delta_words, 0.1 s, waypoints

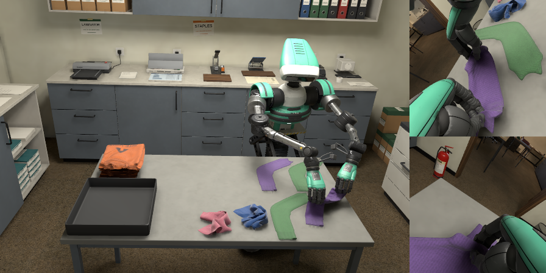R 552 946 1314, 11 99 0, 3 0 -100, 0, tips 18 46 121, 22 62 126, 4 59 124, -13 55 122, -27 57 109. L 680 947 1402, 0 100 -1, 59 1 81, 0, tips 17 -46 121, 19 -60 126, 4 -56 125, -13 -52 122, -28 -54 110. Base. Camera 1012, 1 44 90, 100 -3 0

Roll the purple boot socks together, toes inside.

R up 9 away 1 ccw 1t501517491i499483494m500494497r500500500l500501500 L up 10 ccw 1t502480490i501519493m501507497r500499500l500499500 B500500500
